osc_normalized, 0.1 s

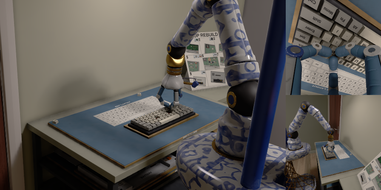R 455 -168 49, 1 0 -100, 2 100 0, 9, tips 0 -12 132, 11 6 133, -12 7 133. Base. Camera -382 976 635, 61 -71 -36, -74 -67 6

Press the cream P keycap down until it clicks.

[0.000, 0.000, -0.019, 0.000, 0.000, 0.000, 0.97, 0.000, 0.008, 0.000, -0.013, -0.009, 0.001, 0.008, -0.004, 0.000, 0.000, 0.000, 0.000]
